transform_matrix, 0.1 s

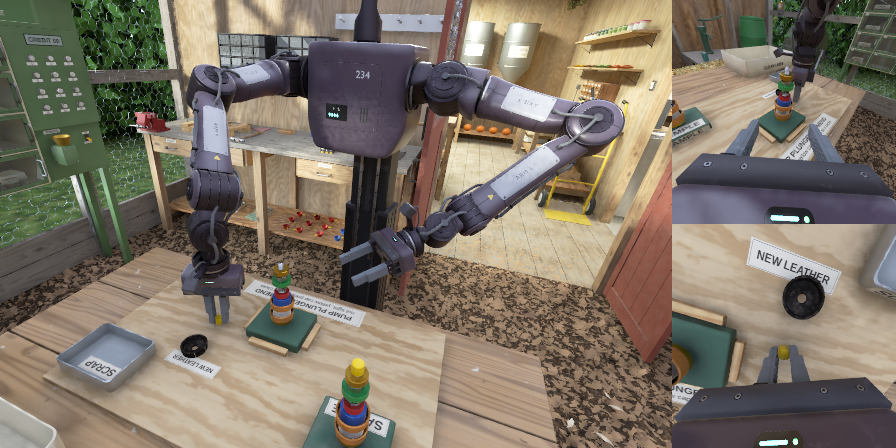R 570 -68 32, 0 0 -100, 50 -87 0, 15. L 409 160 144, 67 -66 -33, -70 -71 1, 70. Base. Camera 948 387 540, -80 -40 -45, -47 88 5
right matrix: 0.867 0.497 0.003 0.570 0.497 -0.867 -0.001 -0.068 0.003 0.002 -1.000 0.032; gripper: 0.015
left matrix: 0.243 -0.701 0.671 0.409 -0.229 -0.713 -0.662 0.160 0.943 0.007 -0.334 0.144; gripper: 0.070
base: 0.000 0.000 0.000

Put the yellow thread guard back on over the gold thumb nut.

right matrix: 0.868 0.497 0.004 0.570 0.497 -0.868 0.000 -0.068 0.003 0.002 -1.000 0.052; gripper: 0.008
left matrix: 0.242 -0.701 0.671 0.409 -0.230 -0.713 -0.662 0.160 0.943 0.006 -0.334 0.144
